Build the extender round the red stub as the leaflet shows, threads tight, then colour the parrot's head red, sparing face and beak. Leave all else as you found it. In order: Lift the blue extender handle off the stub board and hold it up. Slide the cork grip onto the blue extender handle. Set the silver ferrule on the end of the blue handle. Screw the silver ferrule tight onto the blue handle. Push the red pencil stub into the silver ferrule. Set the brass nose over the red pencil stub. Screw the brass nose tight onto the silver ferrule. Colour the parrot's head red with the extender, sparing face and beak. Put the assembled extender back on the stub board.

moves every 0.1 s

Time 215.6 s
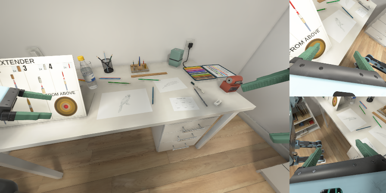C543 R557541285430567525521487597110e634562238 L411569313564564543560494420110e360580230

hold
R500499500 L500499500
Re500502504 Le499502502
Re499504508 Le498504504
Re499506511 Le497506506
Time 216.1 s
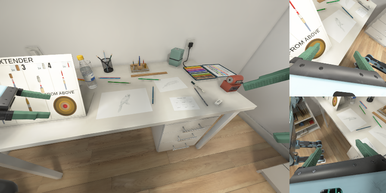C543 R557538284430567525521487597110e634561239 L411567313564564543560494420110e360578230

Re499506513 Le496506507
R500499499e498507514 Le496507507
Re498507513 Le496507507
R500500500e498506511 L500500500e497506506
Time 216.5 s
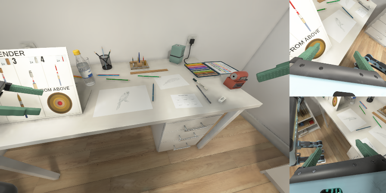C543 R557530282430567525521487597110e633556242 L410559310564564543560494420110e358573231

R500501500e499505510 Le497505505
R500501500e499504506 L500501500
hold
L500500500
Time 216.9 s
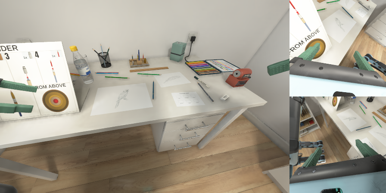C543 R556526280430567525521487597110e632553244 L410554309564564543560494420110e357570231

hold
hold
R500485500 L505501485
R500467500 L510500471
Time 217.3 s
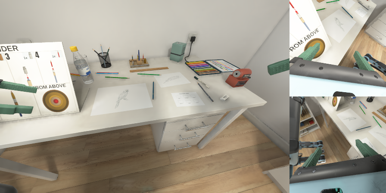C543 R556524280430566525522487597110e632551245 L411555306564564543559494420110e357572230

R499451499 L511500467
R499444499 L510500471
R500449500e490457512 L506500483
R500461500e494464503 L502500494
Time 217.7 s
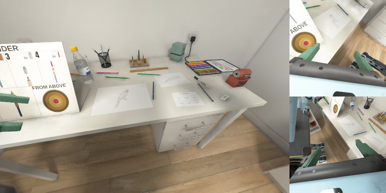C543 R556502280430567525521487597110e627534253 L415555295563564543560494420110e360579227

R500479500
R500493500
hold
R500500500
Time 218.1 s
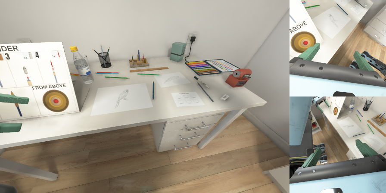C543 R556496280430567525522487597110e626529254 L415555295564564543560494420110e360579227

hold
B503498502
B507494504
B512489508
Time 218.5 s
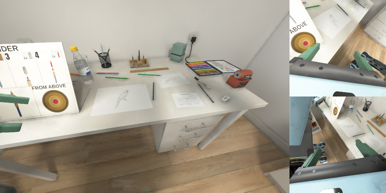C543 R556496280430567525522487597110e626529253 L415555295564564543560494420110e360579227

B517484511
B522480514
B526477516
B530474518
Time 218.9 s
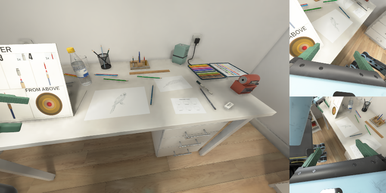C543 R556496280430567525522487597110e625529252 L415555295564564543560494420110e359579226

B534471521
B537468523
B539467524
B541465525
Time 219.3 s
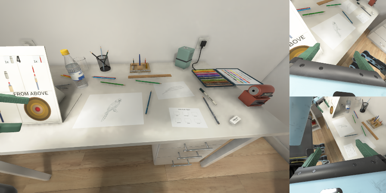C543 R556496280430567525522487597110e624529251 L415555295564564543560494420110e358579226

B541464526
B542463526
B542464526
B541465525
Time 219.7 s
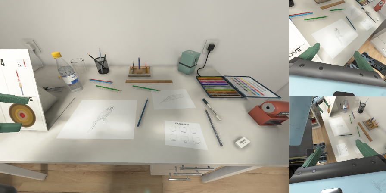C543 R556496280430567525522487597110e624529251 L415555295564564543560494420110e358579226

B540466525
B538467524
B535469522
B532472520
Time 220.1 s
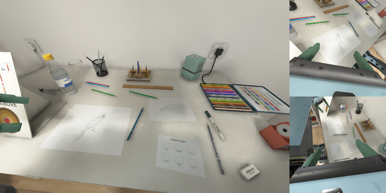C543 R556496280430567525522487597110e624529251 L415555295564564543560494420110e358579226

B528476517
B523480515
B519483512
B514487509
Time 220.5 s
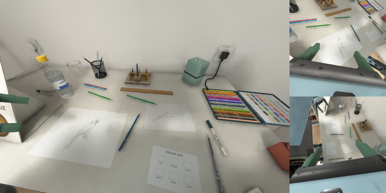C543 R556496280430567525522487597110e625529253 L415555295564564543560494420110e359579226

B510491506
hold
hold
hold
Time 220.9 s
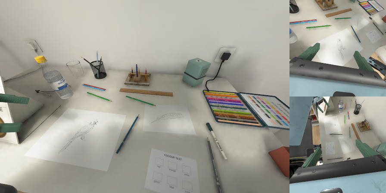C543 R556496280430567525522487597110e626529254 L415555295564564543560494420110e360579227

hold
hold
hold
hold
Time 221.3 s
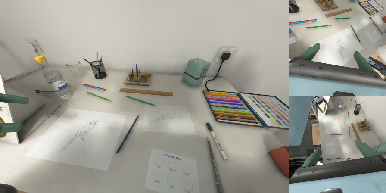C543 R556496280430567525522487597110e626529254 L415555295564564543560494420110e360579227

R500492497497500504460
R500483495494499509460
R500472492490497514460
R500462489486496518460
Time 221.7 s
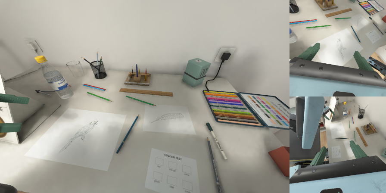C543 R556487278419557516520501598068e625528255 L415555295564564543560494420110e360579227

R501452488482494522464
R502444487479492525500
R504442489478490526500
R506442493478488526500
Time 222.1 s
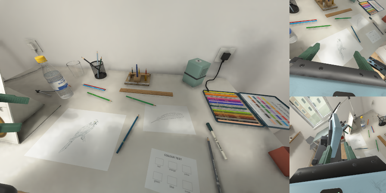C543 R557463273403524492501536593040e621524259 L415555295564564543560494420110e360579227

R507444499477487526500
R508447505477486525500
R508451515477486524500
R507454524476486525500
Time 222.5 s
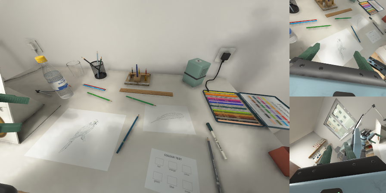C543 R561440277406481471466559573040e613523266 L415555295564564543560494420110e360579227

R504459536475487525500
R501465546475488524500
R495473555475490522500
R490483560476493520500
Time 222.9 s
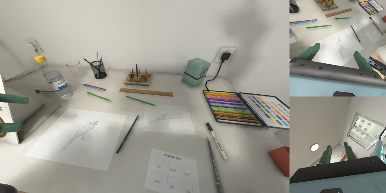C543 R560426297425441471435563542040e602526275 L415555295564564543560494420110e360579227

R484492561478497518500
R480500561479500515500
R475507559480501512500
R472513557482503510500
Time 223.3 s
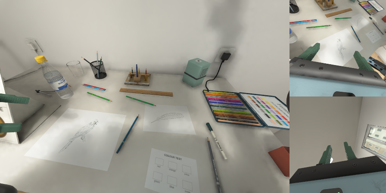C543 R551427323440421492421557523040e590532282 L415555295564564543560494420110e360579227

R469518553483505508500
R467522550484507506500
R465525546485508504500
R463528543486509502500
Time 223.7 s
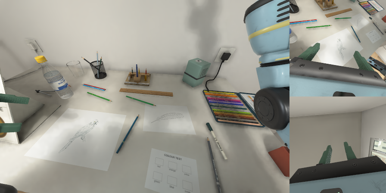C543 R536437344447417517419555519040e580540286 L415555295564564543560494420110e360579227

R461531538488510500500
R460535535489511498500
R459537531489512496500
R462535526490512495500
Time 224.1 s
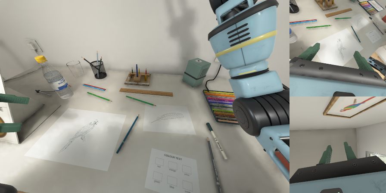C543 R519452358449423539425562523040e572547287 L415555295564564543560494420110e360579227

R476522515494508496500
R492507504
hold
R501500500
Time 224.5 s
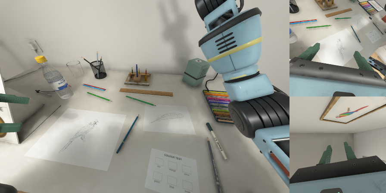C543 R515456361449426544427564524040e570549287 L415555295564564543560494420110e360579227

R497503502500501499500
R482518508497506496500
R465535515494511492500
R457544515494514488500
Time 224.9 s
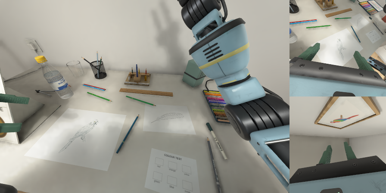C543 R505466365449433553436571529040e569551287 L415555295564564543560494420110e360579227

R457545511496515485500
R459547508497515483500
R460548505498515481500
R462551502500516478500
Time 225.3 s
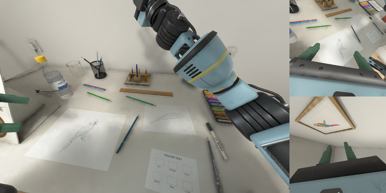C543 R487487368447448568465586538040e569551287 L415555295564564543560494420110e360579227

R464552499502515475500
R468555497503515472500
R473557496505515469500
R480560496506514466500e504476500
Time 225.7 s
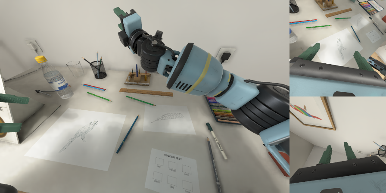C543 R474512367446467577514587547040e571544287 L415555295564564543560494420110e360579227

R487561497507514465500e503475499
R496563499508513463500
R504562501507511462500
R515561505507511461500
